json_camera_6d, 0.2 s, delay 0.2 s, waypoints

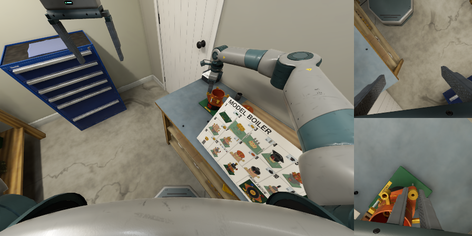R 230 -187 833, 0 59 81, 41 -74 54, 22. L -278 -221 434, 0 59 80, -99 13 -10, 128. Base. Camera 661, 0 -59 -81
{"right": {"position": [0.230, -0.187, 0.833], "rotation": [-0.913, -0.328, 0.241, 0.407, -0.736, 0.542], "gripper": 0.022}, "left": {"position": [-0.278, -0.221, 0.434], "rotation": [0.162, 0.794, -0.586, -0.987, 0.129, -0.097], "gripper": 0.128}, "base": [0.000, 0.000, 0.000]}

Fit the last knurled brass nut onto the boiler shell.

{"right": {"position": [0.229, -0.178, 0.845], "rotation": [-0.913, -0.327, 0.242, 0.407, -0.736, 0.541], "gripper": 0.017}, "left": {"position": [-0.279, -0.221, 0.435], "rotation": [0.162, 0.794, -0.586, -0.987, 0.128, -0.100], "gripper": 0.128}, "base": [0.000, 0.000, 0.000]}
